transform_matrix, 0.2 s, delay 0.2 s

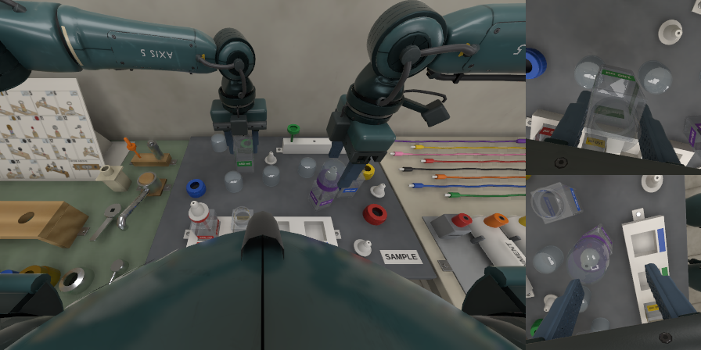R 345 -152 200, 0 0 -100, -100 0 0, 67. L 448 48 152, 1 0 -100, 5 -100 0, 47. Base. Head 0 52. Camera 104 0 480, 62 0 -79, 0 -100 0
right matrix: 0.000 -1.000 -0.001 0.345 -1.000 0.000 0.003 -0.152 -0.003 0.001 -1.000 0.200; gripper: 0.067
left matrix: 0.999 0.046 0.007 0.448 0.046 -0.999 0.001 0.048 0.007 -0.001 -1.000 0.152; gripper: 0.047
base: 0.000 0.000 0.000
head: -0.001 0.906

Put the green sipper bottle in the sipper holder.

right matrix: 0.009 -1.000 -0.001 0.400 -1.000 -0.009 -0.005 -0.224 0.005 0.001 -1.000 0.181
left matrix: 1.000 0.025 0.010 0.368 0.025 -1.000 -0.001 -0.010 0.010 0.001 -1.000 0.140; gripper: 0.038
head: -0.003 0.905
